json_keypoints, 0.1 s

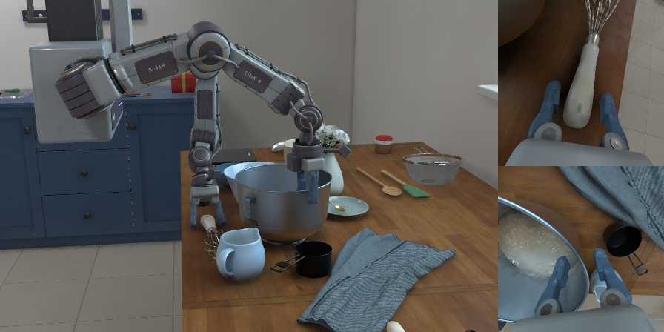R 507 -173 893, 1 0 -100, 31 -95 1, 36. L 287 14 767, 7 -68 -73, -100 -9 0, 59. Base. Camera 236 -1497 1351, 10 96 -28, 99 -11 -1
{"right": {"points": [506.3, -172.1, 1012.9, 498.7, -145.9, 892.8, 515.9, -199.2, 893.1]}, "left": {"points": [279.1, 96.0, 854.7, 247.5, 10.3, 767.4, 326.2, 17.7, 767.4]}, "base": [0.0, 0.0, 0.000]}

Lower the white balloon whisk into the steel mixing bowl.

{"right": {"points": [506.0, -172.2, 1013.3, 503.9, -163.1, 893.2, 510.1, -182.1, 893.3]}, "left": {"points": [278.8, 95.8, 854.4, 267.3, 12.1, 767.1, 306.1, 15.7, 767.1]}, "base": [0.0, -0.1, 0.000]}
